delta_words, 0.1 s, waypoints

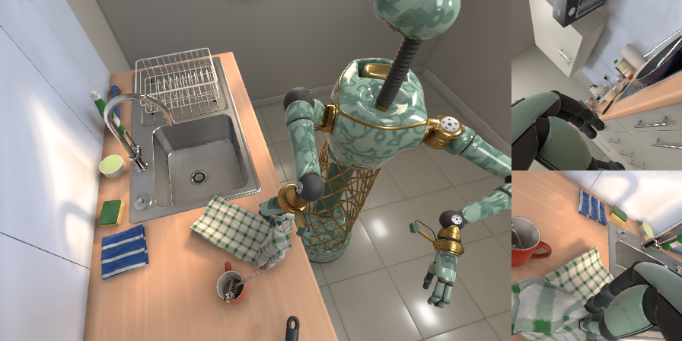R 25 639 263, 17 98 -6, -94 18 30, 0, tips 12 32 105, 18 42 105, 6 44 105. L 426 760 108, -22 82 -53, 24 57 78, 40, tips 13 -13 105, 18 -66 105, 4 -66 105. Camera 1771, -4 83 56, 100 4 0

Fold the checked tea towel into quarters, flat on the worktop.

R left 24 down 22 away 13 tipaway 1 tipleft 1t505533482i496478488m499491495 L left 1 tipaway 0 open 1t500500500i500500500m500500500
